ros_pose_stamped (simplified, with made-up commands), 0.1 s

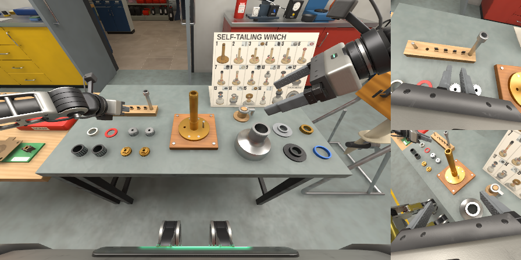R 383 -195 282, 33 55 -77, 86 -51 0, 110. L 525 296 116, 70 -9 -71, -13 -99 0, 20. Base. Head 0 50. Camera 117 0 469, 64 0 -77, 0 -100 0
right_pose: {position: {x: 0.3834, y: -0.1950, z: 0.2818}, orientation: {x: -0.816, y: -0.467, z: -0.297, w: 0.169}}
right_gripper: {position: 0.1100}
left_pose: {position: {x: 0.5253, y: 0.2961, z: 0.1155}, orientation: {x: 0.922, y: -0.058, z: 0.382, w: 0.023}}
left_gripper: {position: 0.0203}
base: {forward: 0.0000, left: 0.0000, turn_left: 0.000}
head: {pan: 0.001, tilt: 0.874}

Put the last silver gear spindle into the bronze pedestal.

right_pose: {position: {x: 0.3835, y: -0.1950, z: 0.2816}, orientation: {x: -0.816, y: -0.467, z: -0.297, w: 0.169}}
left_pose: {position: {x: 0.5440, y: 0.3467, z: 0.1154}, orientation: {x: 0.920, y: -0.038, z: 0.390, w: 0.014}}
